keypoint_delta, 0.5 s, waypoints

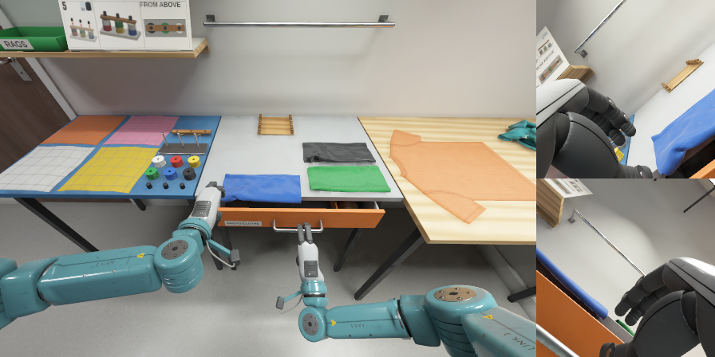R 99 564 325, 0 38 92, 0 -92 38, 32, tips 15 23 124, 21 70 125, 4 70 125. L -130 441 343, 1 81 59, 0 59 -81, 36, tips 15 -22 124, 21 -72 125, 4 -72 125. Base. Head 0 45. Camera 1292, 0 71 71, 100 0 0

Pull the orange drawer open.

R500551497502481514501469505t500500500i500500500 L500503492500499505500491509t500500500i500500500m500500500 E500500
